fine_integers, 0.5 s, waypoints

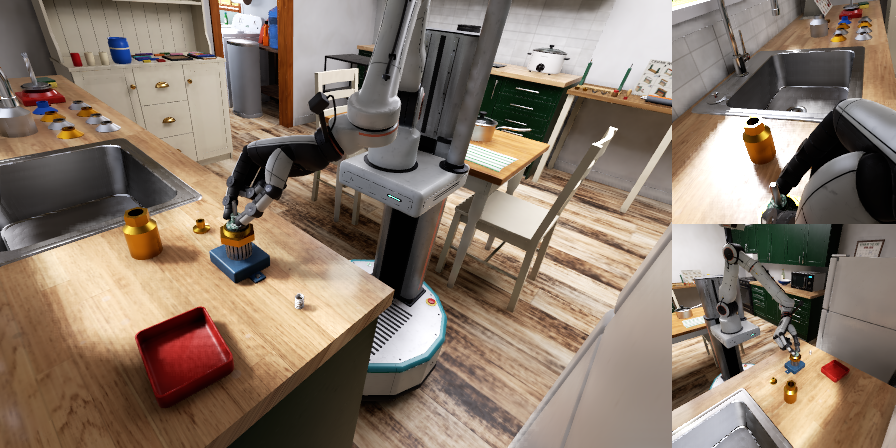R 661 63 115, 69 1 -73, 1 -100 0, 3, tips 22 48 176, 23 82 178, 9 62 101, -14 57 90, -30 57 81. Base. Camera 946 528 449, -65 -53 -55, -67 74 7
66095,6304,11475,-29170,-228,-11631,298,2159,4790,17620,2292,8217,17821,890,6217,10114,-1371,5703,9002,-2986,5657,8141,0,0,0

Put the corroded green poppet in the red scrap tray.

66110,6331,15699,-29166,-226,-11637,0,2169,5445,17543,2359,7637,17721,898,6238,9414,-1458,5910,8411,-3038,5782,7607,-13,6,2
